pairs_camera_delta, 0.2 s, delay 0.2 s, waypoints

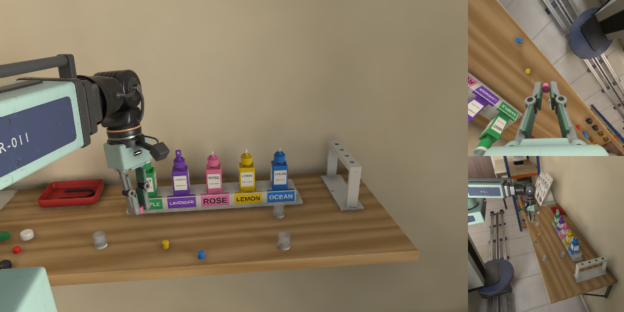R -191 96 776, 10 95 30, -57 30 -76, 13. Camera 530, -3 -91 -40

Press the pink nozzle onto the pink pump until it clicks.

position x=+33 y=-82 z=+25 rotation rx=-0.3 ry=-40.7 rz=-11.5 grip=-13
